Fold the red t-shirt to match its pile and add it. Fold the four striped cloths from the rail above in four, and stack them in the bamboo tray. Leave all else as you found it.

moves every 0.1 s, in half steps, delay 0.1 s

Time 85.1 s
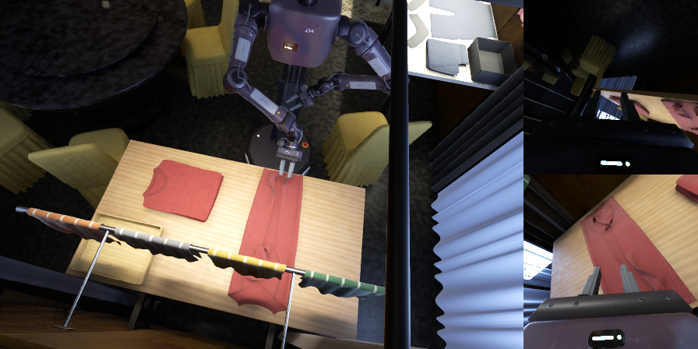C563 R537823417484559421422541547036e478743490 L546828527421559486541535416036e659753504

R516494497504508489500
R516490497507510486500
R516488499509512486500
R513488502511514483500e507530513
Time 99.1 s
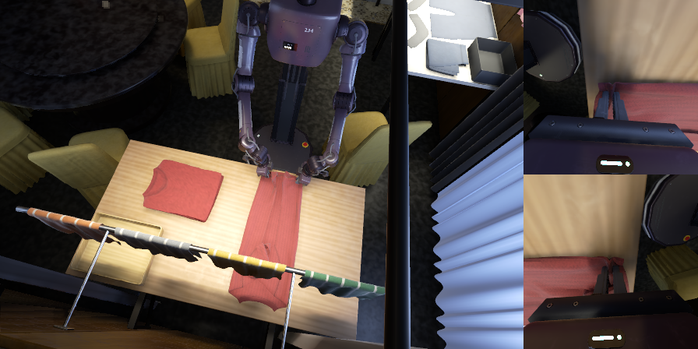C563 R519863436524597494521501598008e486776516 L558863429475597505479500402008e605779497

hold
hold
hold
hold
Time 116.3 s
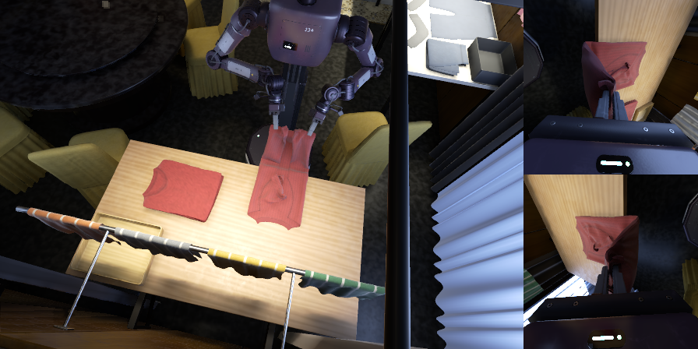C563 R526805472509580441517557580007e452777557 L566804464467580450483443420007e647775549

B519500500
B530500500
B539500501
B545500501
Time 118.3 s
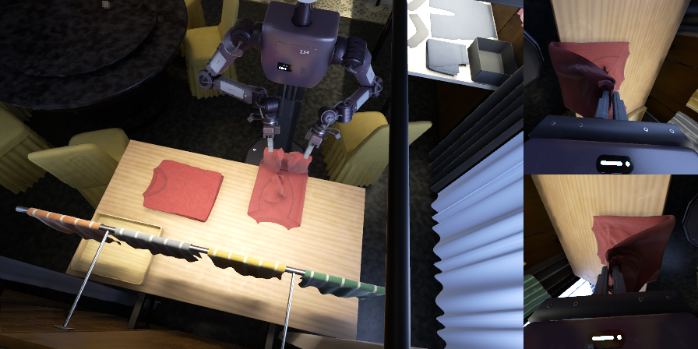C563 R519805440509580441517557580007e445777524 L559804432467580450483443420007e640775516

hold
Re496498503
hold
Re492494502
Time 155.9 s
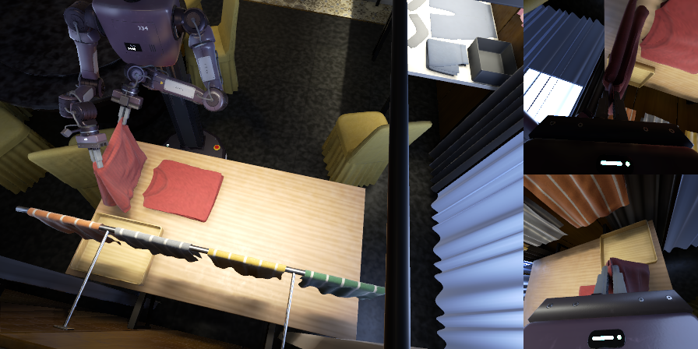C563 R346770396512569429409536520007e312773503 L358771450467567433594526480007e458750469

Re443468472
Re439462470
Re437458470
Re439452472
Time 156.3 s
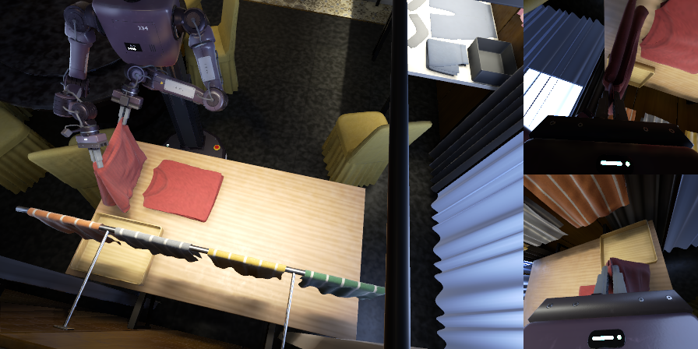C563 R347770396512569429409536520007e300767498 L358771450467567433594526480007e458750469

Re443448474
Re445444476
Re449442476
Re455440475
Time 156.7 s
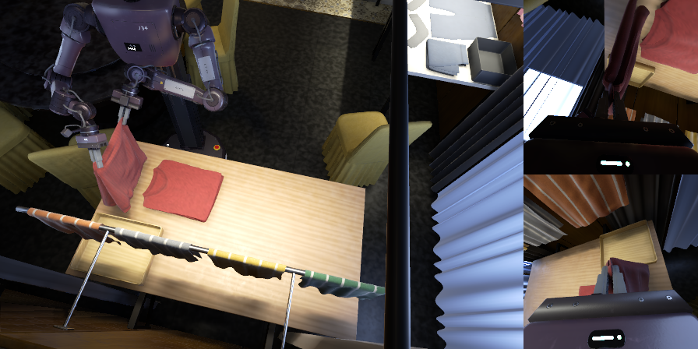C563 R346771396512569429409536520007e287756493 L358771450467567433594526480007e458750469

Re461440477
Re465440481
Re471440481
Re475440481
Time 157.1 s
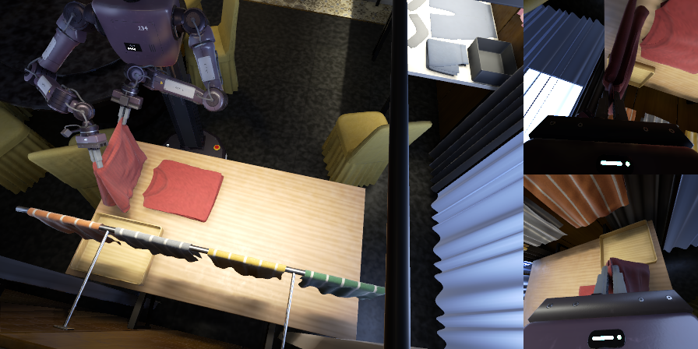C563 R346770396512569429409536520007e278743488 L357771449467567433594526480007e458750469

Re479442483
Re485446484
Re489446484
Re491444484
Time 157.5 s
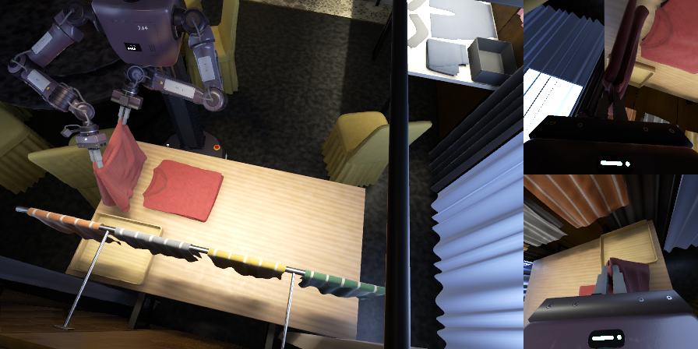C563 R346771396512569429409536520007e273730485 L357771450467567433594526480007e458750469

Re493444484
Re498448486
R502498502506498502500e503464484 L502498504502500500500
R504502502512496502500e511480482 L502502504508502498500
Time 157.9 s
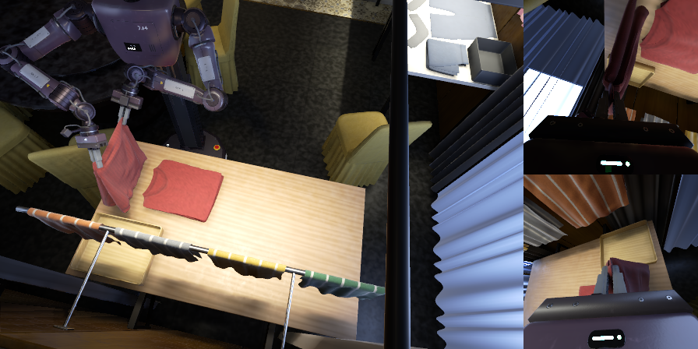C563 R346770396512570429409536520007e271718482 L357771449467567433594526480007e458750469

R504504502514496502500 L502504506510502496500
R504502502516496501500 L502504504510502496500
R502502502516494501500 L502502502508502496500
R502502502516494503500 L504502504508502496500
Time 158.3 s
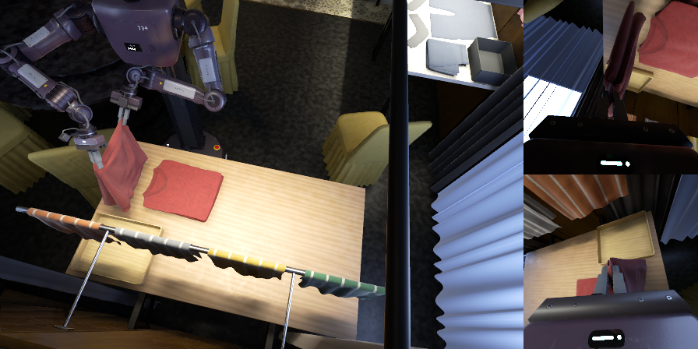C563 R346772396514578439408533521007e273715479 L357772450468573440595524480007e457758476

R502502502516496503500 L502502504508502496500
R504504502516496501500e517490481 L502504504510500496500
R504504502516496501500 L504502504510500496500
R502502502516496503500 L502502504510502496500
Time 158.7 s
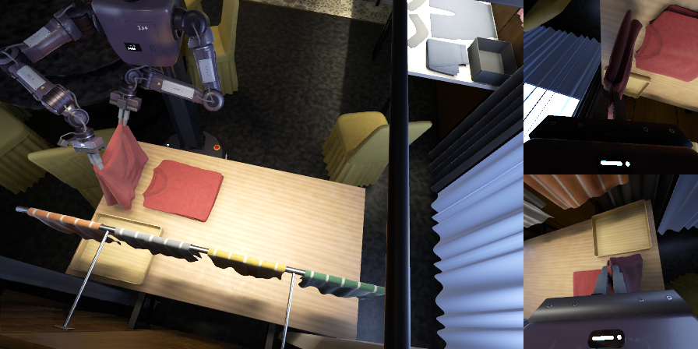C563 R346773395515585449407529522007e276713475 L357773450470578445595522480007e453763481

R502502504514496504500 L502502502508502496500
R504502504514496502500 L502502502508502496500
R502502502516494501500 L504502504510502496500
R502500502516494501500 L504502504510500496500
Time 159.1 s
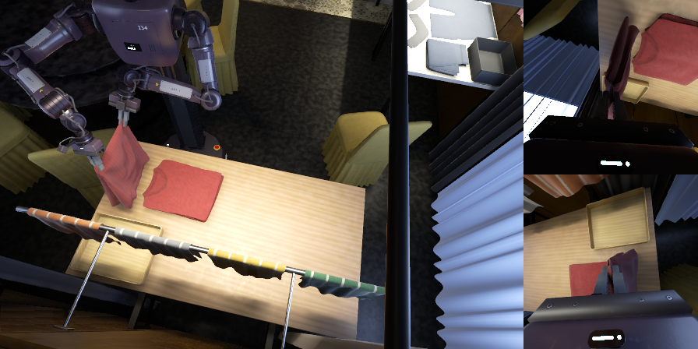C563 R347774396515591460406525522007e280711472 L358774450472583452596520480007e450767485

R504502504516496501500e523484481 L502502504510500496500
R502502504516496501500 L502502504510502496500
R502500504516496503500e525482483 L502502504508502496500
R502500504516496503500 L502502504508502496500
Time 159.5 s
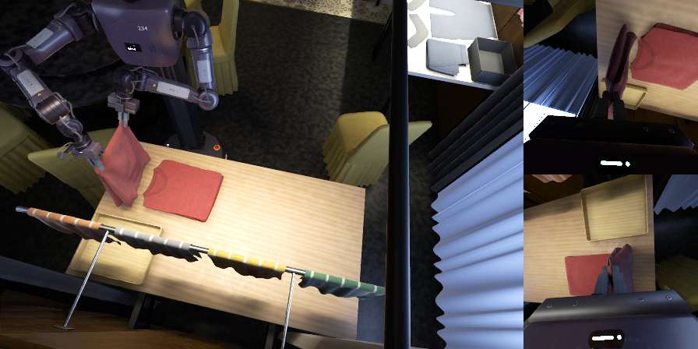C563 R346775396515595473405522522007e285709468 L358775450475588459596518480007e446769488

R502500504516496501500e531482479 L504500502510502496500
R502502504516496501500 L504500502510502496500
R502502504516494503500e537480479 L502502504510500496500
R502500502514496504500 L502504504510500496500
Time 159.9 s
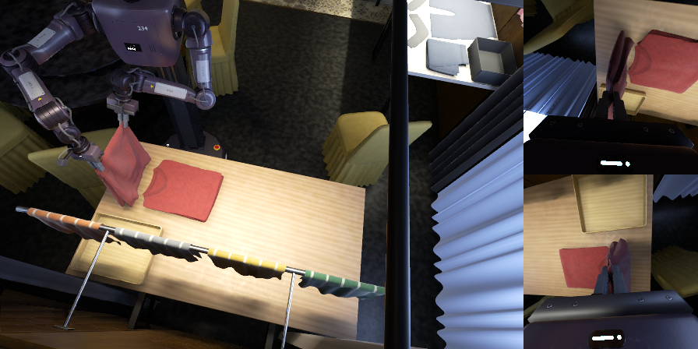C563 R346776396515598486404518521007e291705464 L358775450477591466596517480007e442770489

R502498502510498502500
hold
L502498504500500500500
hold
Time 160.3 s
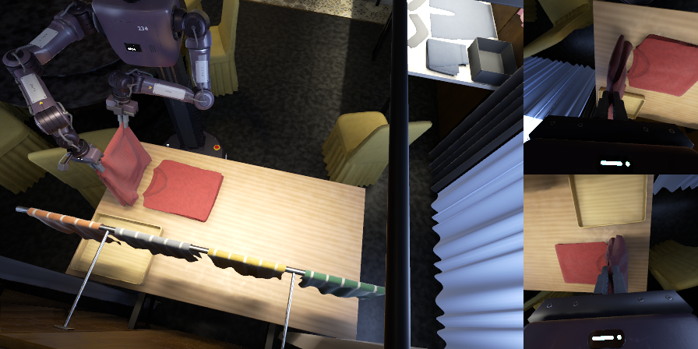C563 R347776396514599492403516521007e295703462 L358776450478593469597516480007e440770490

hold
hold
L504498502
R506498506 L508498502
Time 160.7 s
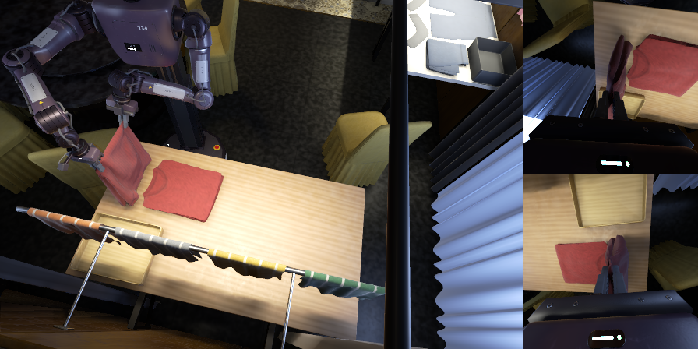C563 R346776396514599492403516521007e295703462 L358776450478593469597516480007e439771490

hold
hold
hold
hold
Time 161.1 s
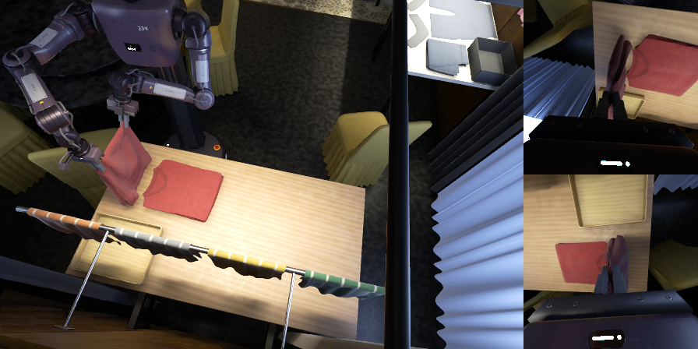C563 R347776396514599492403516521007e295703462 L359776450478593469597516480007e440771490

hold
hold
hold
hold
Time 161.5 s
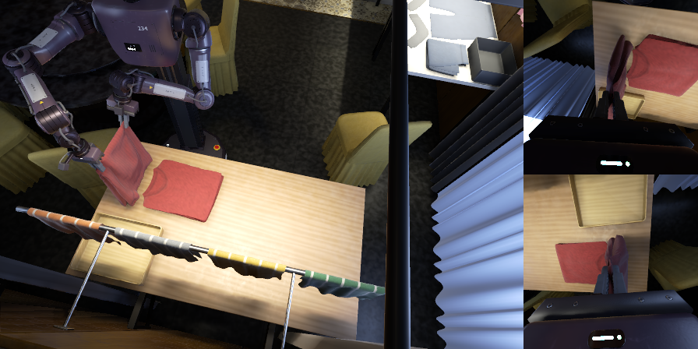C563 R347776396514599492403516521007e295703462 L358776450478593469597516480007e440771490

hold
hold
hold
hold
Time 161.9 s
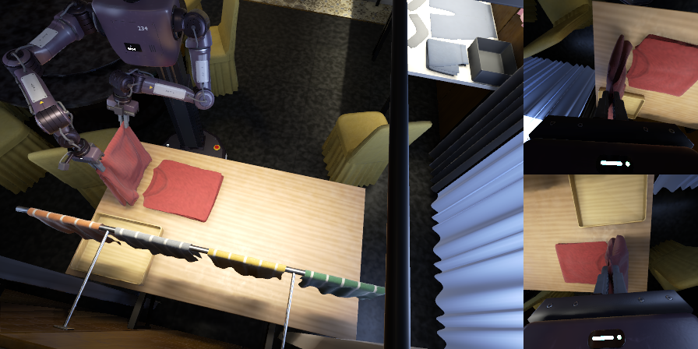C563 R347776396514599492403516521007e295703462 L358776450478593469597516480007e440771490

Le491510520
Le485518537
L502498504500500500500e483518541
R502496504 Le481516539
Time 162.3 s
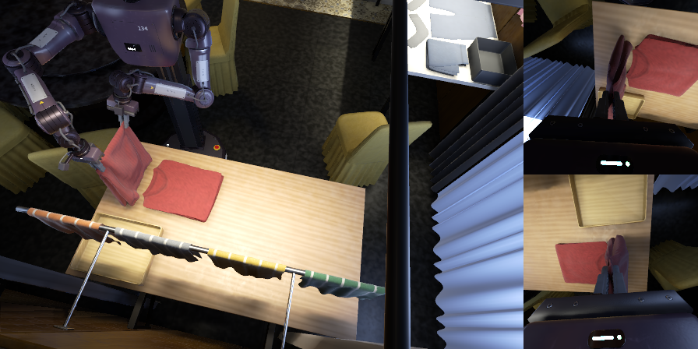C563 R347776396514599492403516521007e295703462 L359776450479593470597516480007e439773494

Le481514537
Le479512537
R504500502 Le479510535
R506506506e506498496 L506506504500500500500
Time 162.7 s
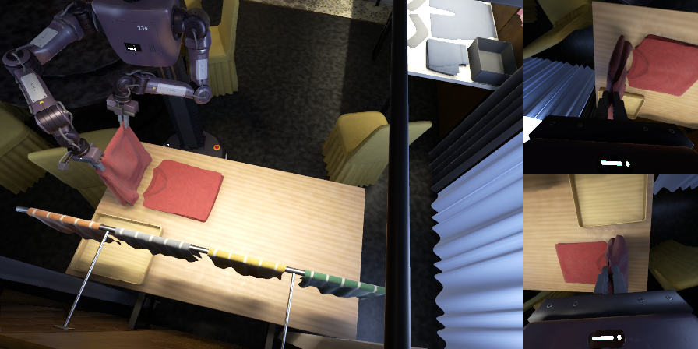C563 R347776396514599492403516521007e295702462 L358776450479593470597516480007e435776502

R508514508502500500500e508494496 L510514508e499506524
R510516508e512496496 L512518508502500500500e501510520
R514516508502498500500e514498494 L514518508e502508514
R522510503e522492491 L522512501e509504516
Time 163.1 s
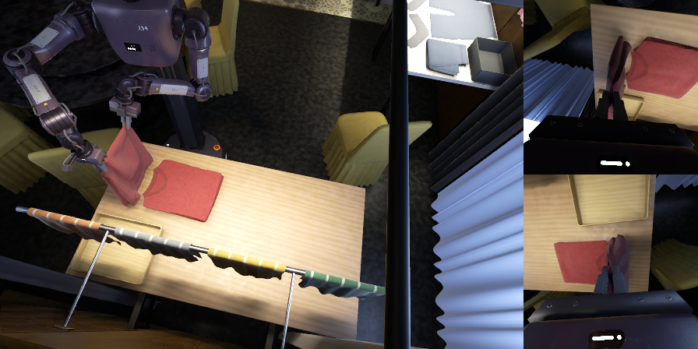C563 R349779397515599493403516521007e296702461 L360779450479593471597516480007e435777508

R530506499e530486489 L530508497
R536504497e538482487 L536504495
R536504495e538490487 L536504497
R534504497e534494489 L534506497
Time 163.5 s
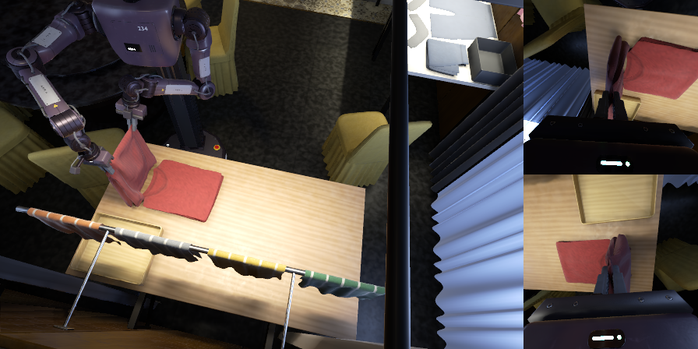C563 R355781396515599494403516520007e301699460 L366781449478593471597516480007e438779512

R532508499e536504489 L536508497
R534506495 L534506495
R534508497 L532506495
R534506497 L534508495
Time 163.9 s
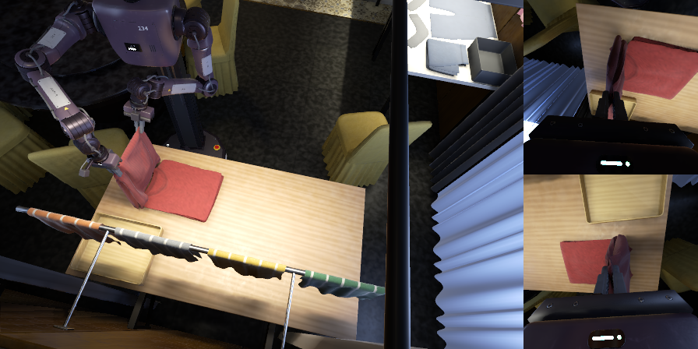C563 R363783394515599494403516520007e308699457 L374783448478593471597516479007e441779517

R532508497 L534510497500500498500
R528512497498500500500 L530514499
R526518497 L526518497
R524520497498500502500 L524520497
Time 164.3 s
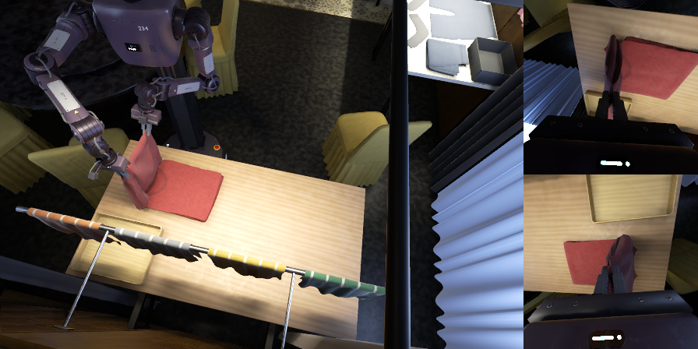C563 R369786393515599493403516520007e314701456 L381786447479593471597515479007e443780522

R524520497496500502500 L524520497
R524520497 L526520497
R524520499498502500500 L524520497
R524520499 L524520495
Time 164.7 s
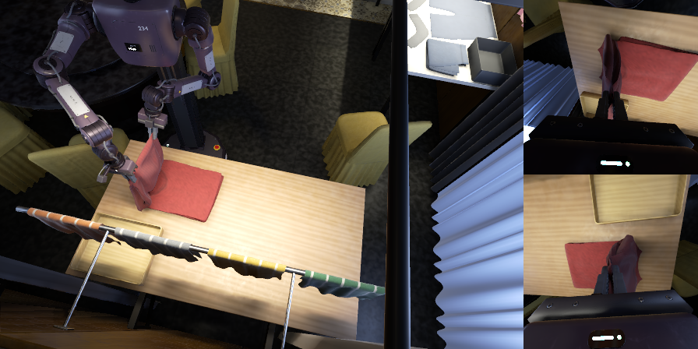C563 R375791391514599491403516520007e320704455 L386791445479593471597515479007e444780528

R524520497496500500500 L524522497
R522520499 L524522497
R520520499496500502500 L522520497
R520520499 L520520499
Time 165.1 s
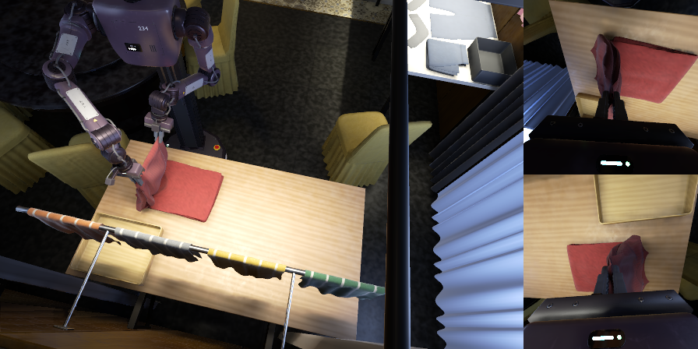C563 R380796390514598489403516520007e326707455 L392796444479593471597515479007e443779533

R522520499498500500500 L522520499
R522520499498500500500 L522522497
R520518499496500500500 L522522497
R520520499 L520520497
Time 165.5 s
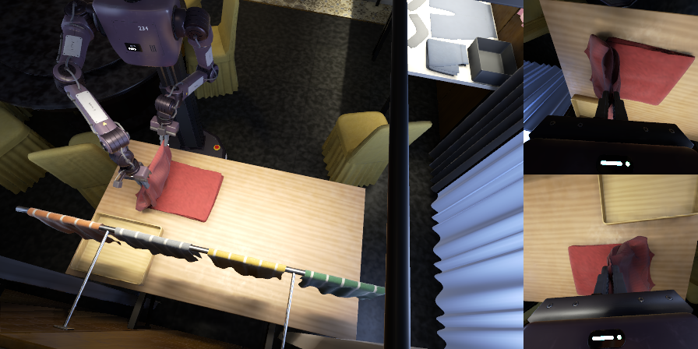C563 R385801389514598488403516520007e332710455 L397801443479593471597515479007e441779538

R520520499496500502500 L520520497
R522520499 L522520499
R518518499498502500500 L520518499
R510510502498502500500 L512512500
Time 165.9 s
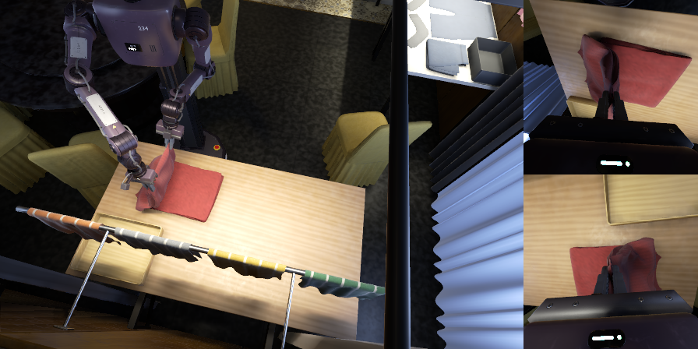C563 R390806388513598486403516520007e339714456 L402806442479593471597515479007e437778542

hold
hold
hold
hold
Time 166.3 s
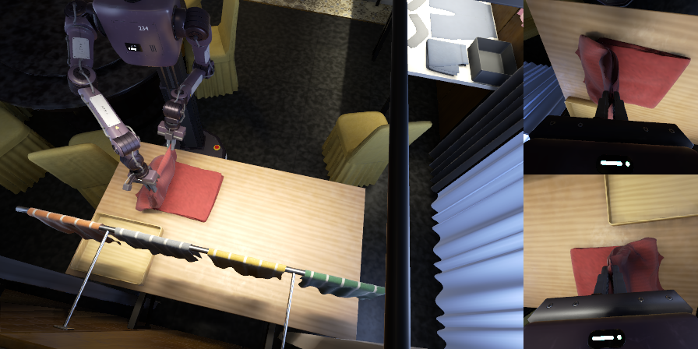C563 R391807388513598485403516521007e342715457 L402807442479593471597515479007e436778543

hold
R494498506 L498498502
L496498502
hold
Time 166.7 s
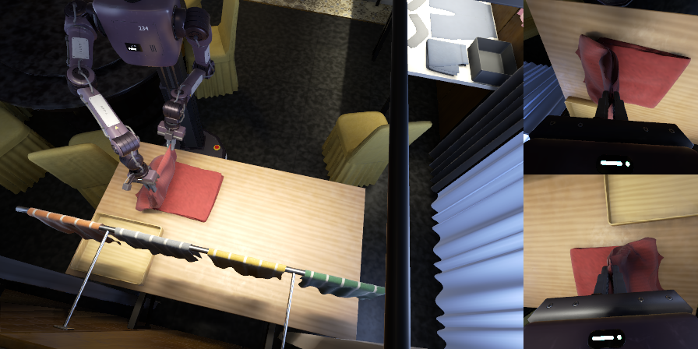C563 R391807388513598485403516521007e341715457 L402807442479593471597515479007e436778543

hold
hold
hold
hold
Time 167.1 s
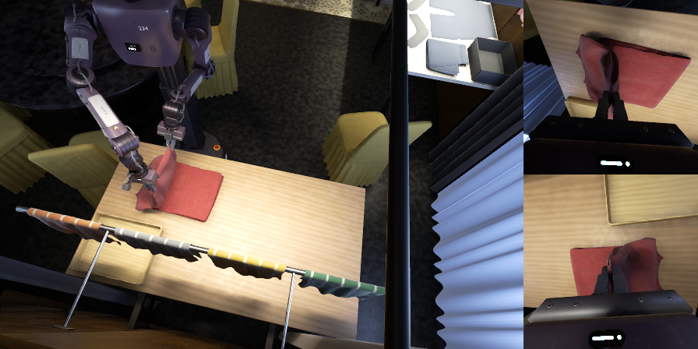C563 R391807388513598485403516521007e340715457 L402807442479593471597515479007e436778543

hold
hold
R496496506 L498498504
R494496506 L496498504 B501501500
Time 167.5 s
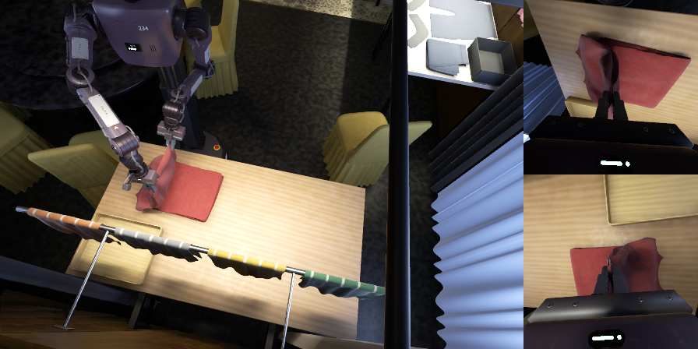C563 R391807388513598485403516521007e340715457 L402807442479593471597515479007e436778543

R492498506 L494498506 B501502500
R492500506 L494498506 B502503500
R492498508 L492498506 B502504500
R490496510 L490500506 B502505500
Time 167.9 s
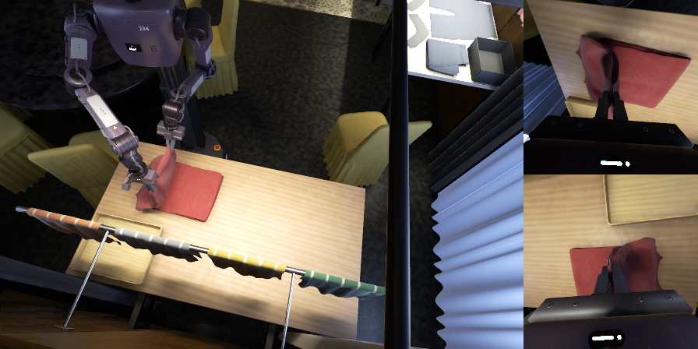C563 R390807388513598485403516521007e339715456 L402807442479593471597515479007e438778543

R488498510 L490500508 B503506500
R486498512 L488498510 B504506500
R486498512 L486498510 B504506500
R484498511 L484498511 B504507500
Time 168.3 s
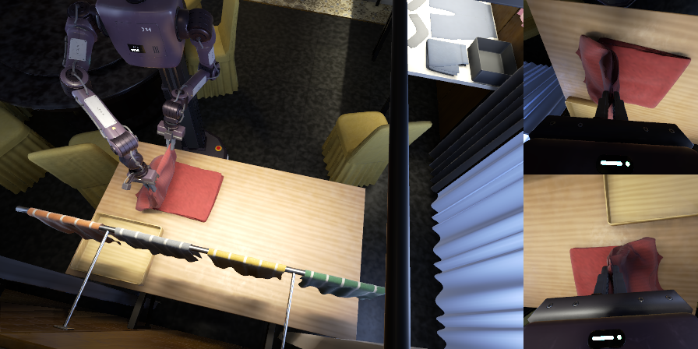C563 R390807388513598485403516521007e337714454 L402807442479593471597515479007e442778541

R480498513 L484498513 B505508500
R482498515 L484498513 B505509500
R480498515 L482500515 B505510500
R481498517 L480500515 B506510500
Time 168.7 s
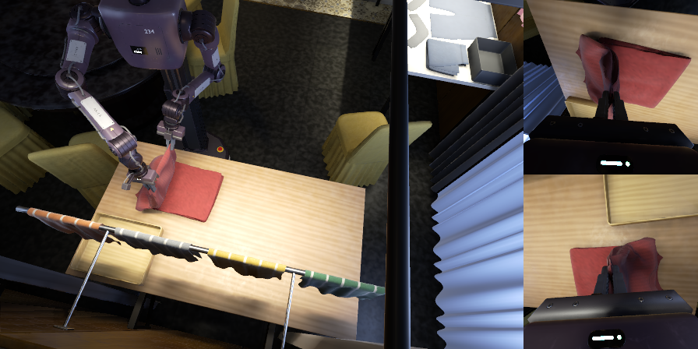C563 R390807388513598485403516521007e334713451 L402807442479593471597515479007e449778538

R481498517 L478498515 B506511500
R479500517 L476498515 B506511500
R475500517 L477498517 B507512500
R475498517 L477498517 B507512500
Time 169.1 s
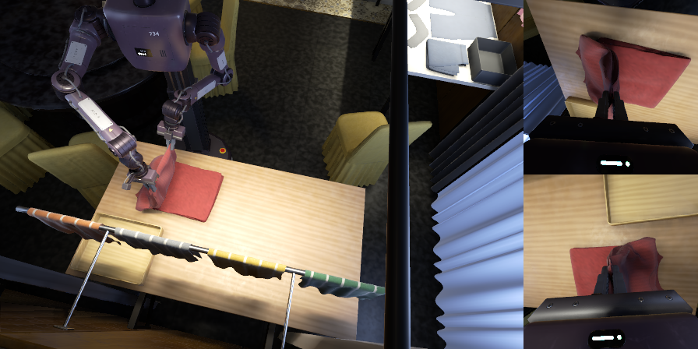C563 R391807389513598485403516521007e332713449 L402807442479593471597515479007e459778533

R475498517 L477500517 B507513500
R475498519 L475498519 B508513500
R475498519 L475498519 B508513500
R475498519 L473498517 B508514500
